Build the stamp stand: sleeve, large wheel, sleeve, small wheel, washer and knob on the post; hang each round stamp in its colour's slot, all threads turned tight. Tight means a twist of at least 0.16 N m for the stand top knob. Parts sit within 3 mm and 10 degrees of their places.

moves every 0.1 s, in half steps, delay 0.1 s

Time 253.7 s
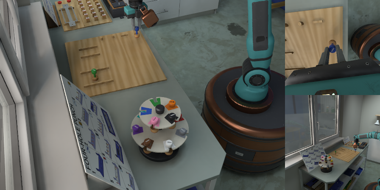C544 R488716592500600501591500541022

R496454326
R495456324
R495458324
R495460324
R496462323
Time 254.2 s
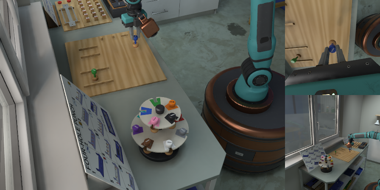C544 R487707557500600501591500541022

R495462321
R495464321
R495464321
R496466323
R498466321
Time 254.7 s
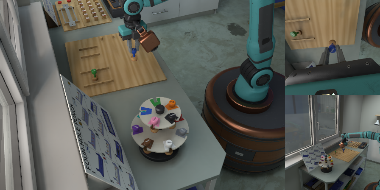C544 R486699520500600501591500541022

R496468323
R496468323
R496468323
R498470321
R498472321
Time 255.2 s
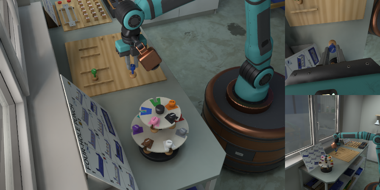C544 R486693483500600501591500541022

R499474320
R501476322
R503480330
R505486342
R509494373
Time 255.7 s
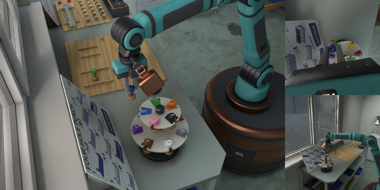C544 R486688446500600501591500541022

R512502406
R511504447
R508504474
hold
hold
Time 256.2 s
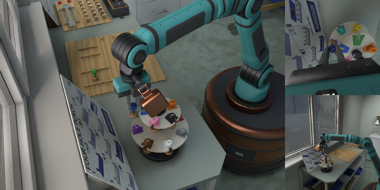C544 R488688427500600500591500541022

R501498501
hold
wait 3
R500496506
hold
hold
